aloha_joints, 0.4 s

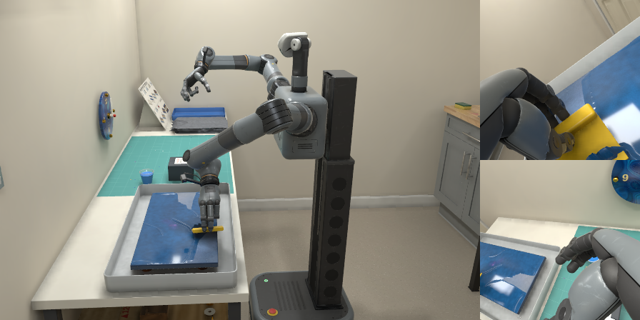R joints 106 107 -95 111 -35 59 -152, 456 -169 386, -32 72 -62, 94 17 -30, 78, tips 17 -1 123, 28 94 125, 6 94 125, -13 40 67. L joints 96 87 -118 114 -123 99 -39, 421 456 79, -1 34 -94, 6 -94 -34, 14, tips 18 -34 123, 25 -65 124, 6 -64 125, -14 -43 56. Torso joints 602. Base. Camera 396 1717 764, -6 -94 -34, -100 6 0
[1.669, 1.523, -2.066, 1.984, -2.149, 1.728, -0.679, 0.15, 0.018, -0.034, 0.123, 0.025, -0.065, 0.124, 0.006, -0.064, 0.125, -0.014, -0.043, 0.056, 1.844, 1.874, -1.660, 1.943, -0.609, 1.037, -2.644, 0.82, 0.017, -0.001, 0.123, 0.028, 0.094, 0.125, 0.006, 0.094, 0.125, -0.013, 0.040, 0.067, 0.602, 0.000, 0.000, 0.000]

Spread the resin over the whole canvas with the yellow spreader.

[1.631, 1.644, -2.082, 1.823, -2.196, 1.627, -0.824, 0.00, 0.018, -0.049, 0.117, 0.024, -0.055, 0.121, 0.006, -0.056, 0.121, -0.013, -0.043, 0.056, 1.844, 1.872, -1.660, 1.942, -0.611, 1.037, -2.642, 0.82, 0.017, 0.000, 0.124, 0.028, 0.094, 0.125, 0.006, 0.094, 0.125, -0.013, 0.040, 0.067, 0.602, 0.000, 0.000, 0.000]
